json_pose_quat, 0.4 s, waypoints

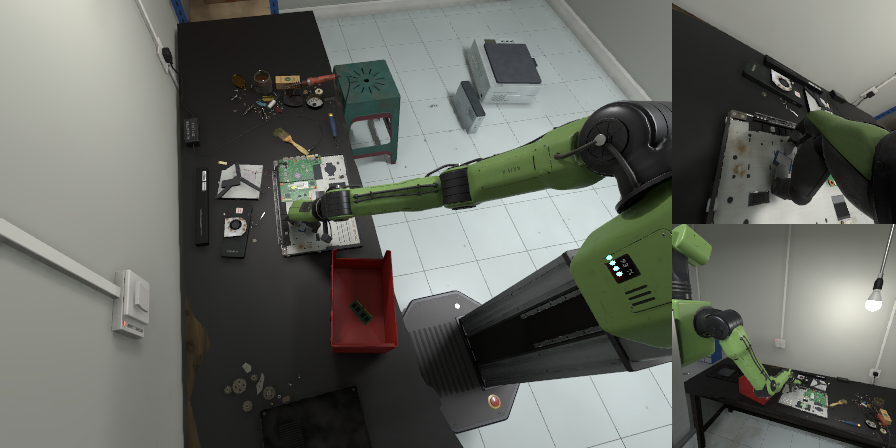R 512 -420 8, -4 -6 -100, 83 -56 0, 8, tips 18 30 107, 18 63 108, 6 44 65, -10 41 58. Camera 556 53 932, -14 -44 -89, -97 22 4
{"arm": {"position": [0.512, -0.420, 0.008], "rotation": [0.018, 0.882, 0.470, -0.032], "gripper": 0.008, "thumb": [0.018, 0.030, 0.107], "index": [0.018, 0.063, 0.108], "middle": [0.006, 0.044, 0.065], "ring": [-0.010, 0.041, 0.058]}}

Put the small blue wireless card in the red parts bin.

{"arm": {"position": [0.505, -0.405, 0.014], "rotation": [0.014, 0.880, 0.474, -0.030], "gripper": 0.000, "thumb": [0.018, 0.032, 0.105], "index": [0.019, 0.058, 0.106], "middle": [0.006, 0.045, 0.065]}}
